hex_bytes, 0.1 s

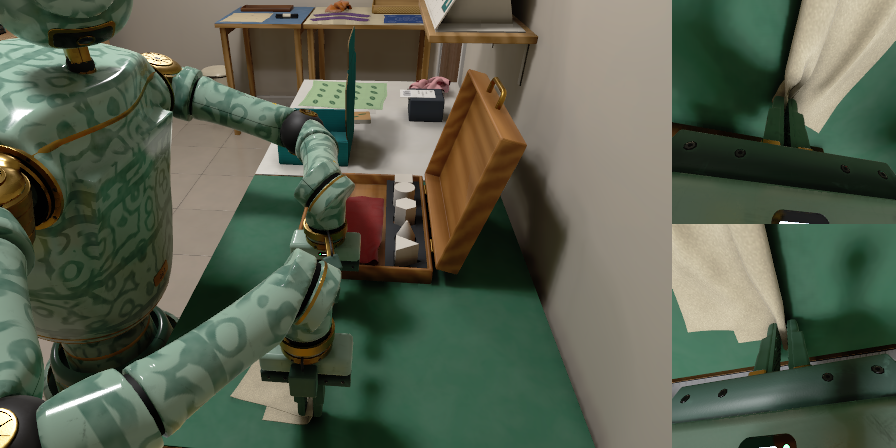R -40 556 382, 0 100 -1, 100 0 -9, 10. L -22 556 601, 0 100 0, -100 0 9, 3. Base. Camera 1360, -1 56 83, 100 1 0

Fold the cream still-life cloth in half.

8007F9808800800800BAC7F67FC7F9800800800BA2800800800
